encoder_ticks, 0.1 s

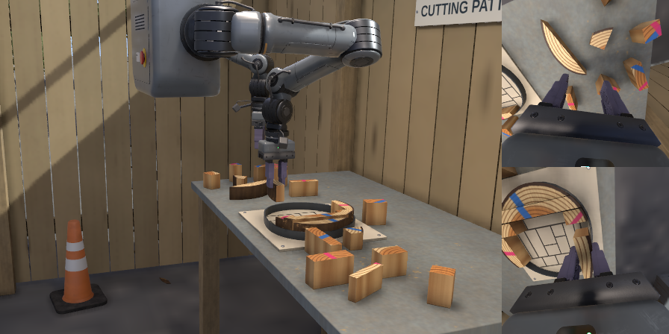R joints 89 13 -116 124 -69 -15 110, 277 -52 147, 0 0 -100, -100 4 0, 26. L joints 98 67 -118 112 -70 -5 104, 402 380 182, 0 0 -100, 48 88 0, 61. Torso joints 567. Base. Camera -337 -1415 520, 36 91 -21, 93 -36 1
3059,2200,732,3462,1266,1874,3305,26,3166,2815,709,3325,1248,1996,3235,61,567,0,0,2048

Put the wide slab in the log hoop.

3030,2195,707,3432,1289,1843,3276,19,3165,2815,709,3325,1249,1995,3235,61,568,0,0,2048
